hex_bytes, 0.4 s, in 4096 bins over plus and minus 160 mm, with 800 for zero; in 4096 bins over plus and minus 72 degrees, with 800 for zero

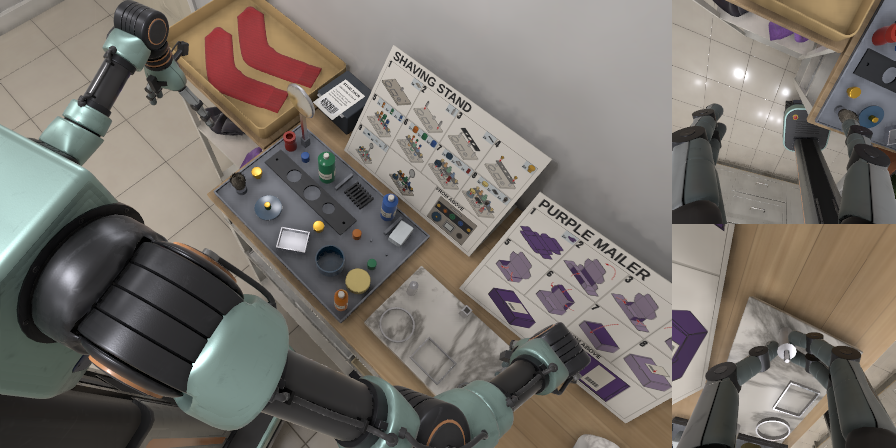R 338 966 115, 0 100 0, -29 0 -96, 8, tips 0 -13 145, 12 13 146, -12 12 145. L -355 843 674, 0 100 0, 88 0 -47, 126, tips 0 75 145, 12 -74 147, -12 -74 147. Base. Camera 1032, 0 91 41, 100 0 0

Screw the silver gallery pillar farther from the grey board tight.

80E80A7F57FF801A82FFF8006B98A58009198808008F3864800800800800800800000800800800800800800800800800800800800
